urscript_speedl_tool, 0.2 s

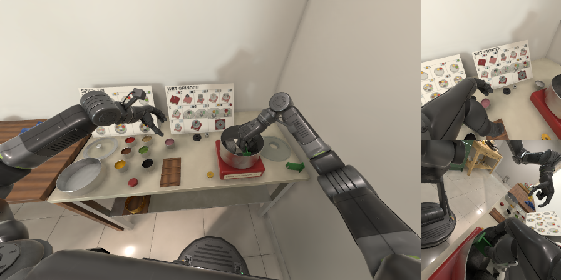R 152 469 388, -3 100 -1, -95 -3 -30, 0, tips 16 39 124, 23 55 124, 8 51 124, -10 43 56, -22 42 51. L -197 379 431, 47 88 7, 14 0 -99, 72, tips 15 -3 124, 24 -90 125, 7 -90 125, -10 -40 66, -22 -39 59. Base. Head 7 47. Camera 662, 0 73 68, 100 0 0

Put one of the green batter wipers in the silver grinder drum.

speedl(in_tool([0.002, 0.003, 0.019, -0.14, -0.13, 0.00]), a=5) # right
rq_move(255) # right
set_thumb([0.000, 0.000, 0.000]) # right
set_index([0.000, 0.000, 0.000]) # right
set_middle([0.000, 0.000, 0.000]) # right
set_ring([0.000, 0.000, 0.000]) # right
set_little([0.000, 0.000, 0.000]) # right
speedl(in_tool([0.000, 0.000, 0.000, 0.00, 0.00, 0.00]), a=5) # left
rq_move(65) # left
set_thumb([0.000, 0.000, 0.000]) # left
set_index([0.000, 0.000, 0.000]) # left
set_middle([0.000, 0.000, 0.000]) # left
set_ring([0.000, 0.000, 0.000]) # left
set_little([0.000, 0.000, 0.000]) # left
set_base([0.000, 0.000, 0.00])
set_head([0.00, 0.00])
